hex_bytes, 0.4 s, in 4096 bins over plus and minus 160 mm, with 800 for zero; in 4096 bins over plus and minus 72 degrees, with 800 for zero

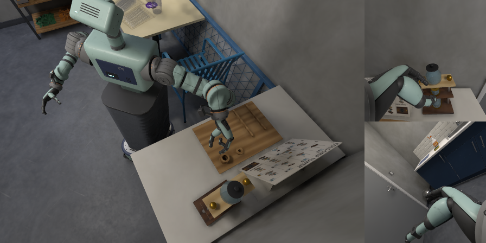R -681 918 573, 48 10 -87, -85 28 -44, 81, tips 13 -10 103, 18 89 104, 3 90 105. L 144 679 258, -33 82 -46, -82 -1 58, 17, tips 13 -18 104, 13 -60 106, 5 -36 62. Base. Camera 1115, 2 88 48, 100 -3 0

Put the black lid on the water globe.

done
